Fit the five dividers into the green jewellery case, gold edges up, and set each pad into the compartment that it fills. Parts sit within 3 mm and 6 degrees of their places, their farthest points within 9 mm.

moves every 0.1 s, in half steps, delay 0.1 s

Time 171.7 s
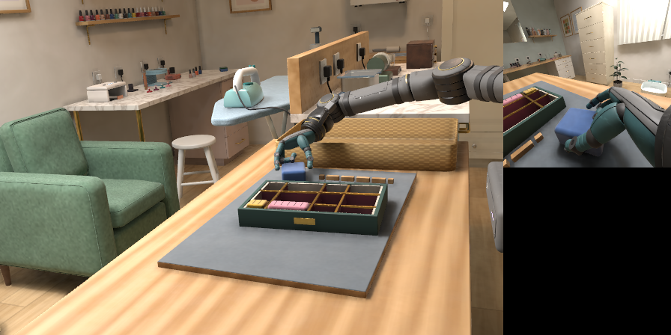C518 R520594540493559420400499508042t513501605i512576605m505536562e614551536

Ri500495500
Rt500503500
Rt500503500i500501500
Rt499500500
Rt500502500i501495500
Rt500507500i501490500m500500498
Rt501510500i501487500m500500497
hold
R501496498t501511499i501489499m500500497
R501484498m500500497
R500466500
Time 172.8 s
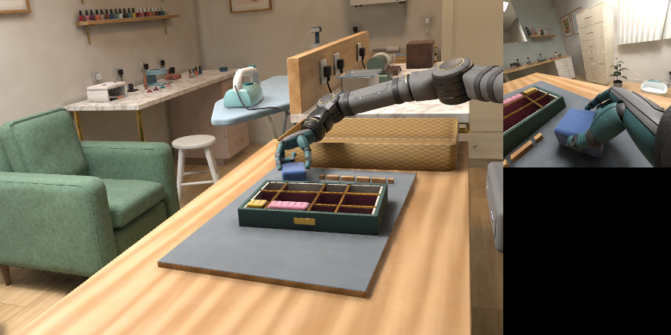C518 R520594540494559420400499508035t513506605i513570606m505537559e614551536

R500444500t500512500m500500497
R500436500
R500440500
R500458500m500500498
hold
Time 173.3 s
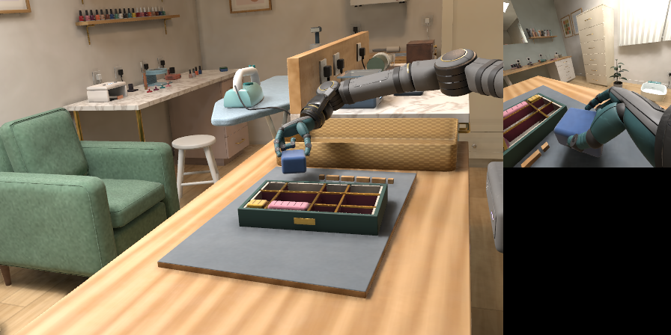C518 R520585540494559420400500508035t513506605i513570605m505537555e615546537

R500490500
Rm500501499
hold
hold
R499498494500504500500
R500496490500510500500
